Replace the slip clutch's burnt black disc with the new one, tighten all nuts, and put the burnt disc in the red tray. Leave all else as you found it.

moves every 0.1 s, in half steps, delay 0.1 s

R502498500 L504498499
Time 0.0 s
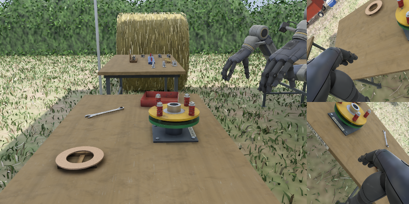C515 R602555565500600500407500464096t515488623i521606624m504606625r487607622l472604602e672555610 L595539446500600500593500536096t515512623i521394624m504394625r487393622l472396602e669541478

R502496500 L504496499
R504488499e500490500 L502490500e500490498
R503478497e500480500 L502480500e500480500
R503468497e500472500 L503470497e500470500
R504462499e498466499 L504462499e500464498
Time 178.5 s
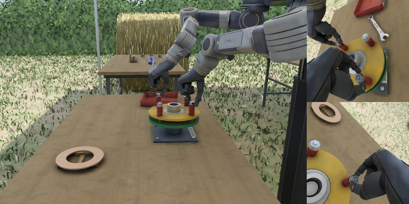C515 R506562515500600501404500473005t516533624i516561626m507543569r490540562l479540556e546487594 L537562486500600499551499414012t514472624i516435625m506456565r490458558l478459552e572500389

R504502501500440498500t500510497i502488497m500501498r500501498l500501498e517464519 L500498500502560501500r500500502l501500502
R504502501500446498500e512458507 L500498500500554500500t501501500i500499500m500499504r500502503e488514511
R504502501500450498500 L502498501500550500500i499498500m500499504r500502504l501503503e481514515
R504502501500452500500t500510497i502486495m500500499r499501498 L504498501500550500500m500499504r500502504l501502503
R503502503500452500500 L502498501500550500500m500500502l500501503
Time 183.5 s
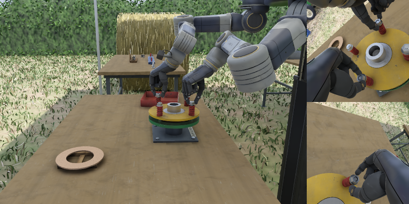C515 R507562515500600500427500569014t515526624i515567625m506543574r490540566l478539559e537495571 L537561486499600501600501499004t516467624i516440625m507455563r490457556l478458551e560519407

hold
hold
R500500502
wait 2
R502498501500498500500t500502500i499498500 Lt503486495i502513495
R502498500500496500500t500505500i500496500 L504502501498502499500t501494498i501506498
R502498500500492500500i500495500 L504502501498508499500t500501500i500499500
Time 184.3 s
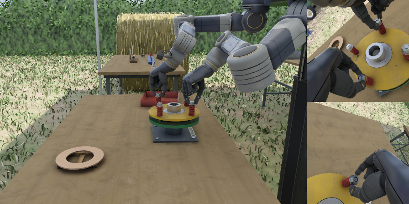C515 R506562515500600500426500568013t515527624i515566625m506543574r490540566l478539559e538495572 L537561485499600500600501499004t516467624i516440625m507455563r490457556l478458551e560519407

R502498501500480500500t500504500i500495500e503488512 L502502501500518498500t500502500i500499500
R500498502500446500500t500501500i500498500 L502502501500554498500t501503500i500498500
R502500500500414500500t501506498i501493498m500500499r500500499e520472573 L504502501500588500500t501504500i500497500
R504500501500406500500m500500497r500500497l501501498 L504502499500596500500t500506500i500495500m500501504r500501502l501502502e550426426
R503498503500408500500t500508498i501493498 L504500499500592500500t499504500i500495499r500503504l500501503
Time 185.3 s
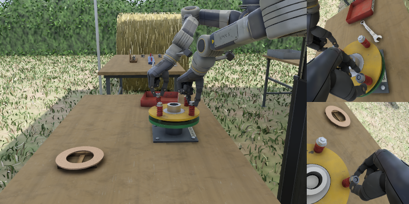C515 R506562515500600500409500458005t516533624i516562625m507544568r490540561l479540555e548485597 L537562485500600499538499407015t515474624i515432625m506456572r490460563l478460557e569488390

R504502501500448498500t500512496i502486495r500501498l500501498 L502498501500552500500m500500502r500500502l501500502
R503502503500452500500t500513496i502485495m500501498r500501498 L502500501500550500500r500500502e486536512
R503500503500452500500t501514495i503484494m500501498r500501498l500501498 L503498503502550500500
R503500503500450500500 L502498501500550500500m500500501
R502500501500450500500t501515495i503483494m500500498r500501498e508572523 L502500501500552500500e471520526
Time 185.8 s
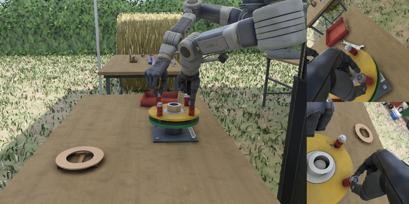C515 R506561515500600501439500420005t515534624i516561625m507545565r490542558l478541552e551477600 L537562485500600500490500401015t515474624i515432625m506456574r490460566l479460559e567495392

R502500501500450498500e510602522 L502500501500552500500
R503500503500448498500e506604507 L502498501499552502500
R502500501500436500500e498608484 L502498500499564502500
R502500501500418500500 L502500500500582500500
R502500501502406500500 L502502501500594498500e441506578
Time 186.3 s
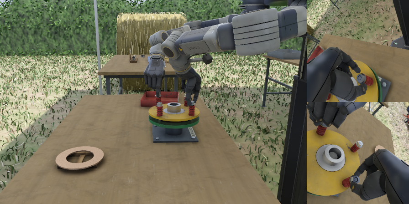C515 R506561515500600500490500400004t515534624i516561625m507545563r490543557l478542552e553501603 L537562485499600500438500422015t515474624i515432625m506456574r490460566l479460559e558498401

R502502501502398500500 L500500502498600500500
R502502501500394500500 L502498500499604502500e448484589
R502500501500394500500e449480393 L502500500500606500500
R502500501502414500500 L502500500500586500500
R502500501502456501500 L502498501498542500500
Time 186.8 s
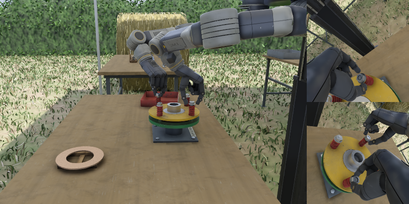C515 R506561515500600499576499435004t514534624i516561625m507545563r490543557l478542552e541504581 L537562486500600500400500506015t515474624i515432625m506456574r490460566l479460559e544497423

Rt503514495l500500499e494492485 L504498499498510500500
hold
hold
R502500501t502508498i501491497 L502500501500490500500t500496500i500505500
Rt500501500i500499500 L502500501500482500500
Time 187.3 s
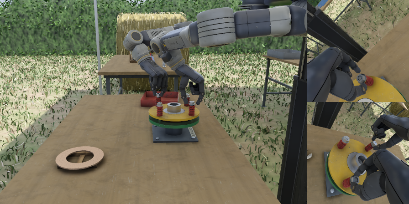C515 R506561515500600500582500443004t514533624i516561625m507545563r490543556l478542551e539502575 L537562486500600500401500516015t515474624i515432625m506456574r490460566l479460559e543496428

R502500501500506500500t500499500i500502500l500500501 L502500500500478500500t500496500i500505500
R502500501500520500500t500498500i500503500 L502498500500478500500t500496500i501505500
R502502501500554500500t500497500i500503500e519508553 L502498500500480500500t500501500e505498486
R502502501500588502500t500497500i500503500 L502500501500478502500t501496499i501506498m500500499
R502500501500602502500i500502500e546510594 L500500502500450502500t501494498i501507497m500500497r500500498l500500498
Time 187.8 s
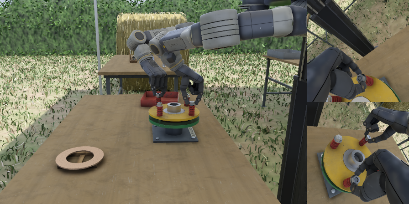C515 R506562515500600501562500422010t514530624i516565625m507545563r490543556l478542552e541503581 L537562485500600500400500496008t515470624i516438626m506456574r490460566l479460559e544497424

R502496500498604500500e547498585 L500500502500418500500t501493499i501508498r500500497e533512434
R501496498498596500500 L501500498502412500500m500500497r500500497l500500498
R501498498498588500500e529456551 L501500498502418500500m500500497r500499498l500500498e544508434
R502500500498578500500 L501500498500428500500t501493498r500499498
R502498501500564500500i500499500 L501500498500440500500
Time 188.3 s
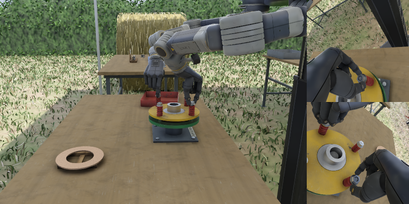C515 R506562515500600501477501403012t514529624i516567625m507545563r490543556l478542552e553499602 L537561486500600500428500431006t514469624i516440625m506456570r490459562l478460556e553499408

R502498500500556500500e496438499 L502500500500448500500t502492498i501508498e532496461
R501498498500554500500e490420486 L502500500500450500500t502491498i501510497m500500499r500500499l501499499
R503498497498554500500 L501500498500450500500t502489497m500500498r500499498
R504500499498554500500 L501500498500450502500t503488497i502511496m500500498l500499498
R502500500500554500500 L502500500500450502500t503487497i502513496m500500498r500499498
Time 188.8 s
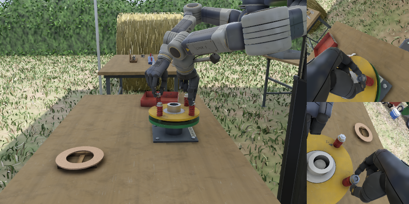C515 R506562515500600500431500428012t514529624i516567625m507545563r490543556l478542552e552481602 L537561486500600500470500404005t514468624i516440626m507456568r490458560l479459555e562498397

R500498500500556500500i500499499e486514483 L502500500500450500500t503486496i502514495m500500498e522474480
R500498500500556500500i500498499 L502500500498450500500t503485495i502515494m500500498r500500498l500500499
R500498500500554500500 L502502500498448500500t503484495i503516494m500500498l500500499e505436495
R500498500500554502500i500500501 L503502497500448500500t503482494i503517494m500499498r500499498l500499498
R502498500500556502500t501499500i500501500m500499505r500499502l501498502e474514461 L503502497500448500500
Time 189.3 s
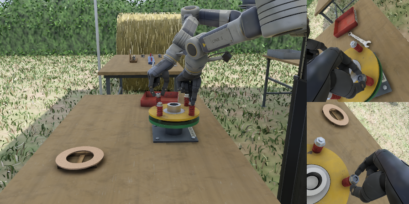C515 R506561515500600500404500471012t514529624i516565625m507545563r490543556l478542552e548484597 L536561486500600500519500402004t515468624i516441625m507456565r490458558l478459553e567488392

R502500500500556500500t501498500i499501500m500500506r500498506l501499502 L506502499500448498500e498478507
R502500500500554500500i499501500m500500506r500499505l501498505e477514454 L506502501500450498500e511548485
R503500497500554500500m500500502 L504502501500448500500
R501496498500558500500m499500502r500500502 L504502499498444500500e511608493
R502500501500572500500m499500502r500500502l500500502 L504502499498432499500
